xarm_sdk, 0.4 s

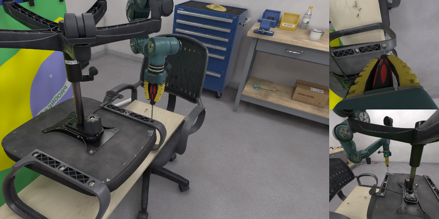R 114 -160 888, -2 -5 -100, 100 8 -3, 17. Base. Camera 529 -955 1425, -34 76 -55, 89 45 7
arm.set_servo_cartesian([114.0, -160.2, 887.8, -178.5, 2.7, 94.8])
arm.set_gripper_position(155)
base.move(0.0, 0.0, 0.0)

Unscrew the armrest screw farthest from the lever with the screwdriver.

arm.set_servo_cartesian([114.5, -160.3, 887.8, -178.7, 2.4, 40.4])
arm.set_gripper_position(30)
base.move(0.0, -0.1, 0.0)
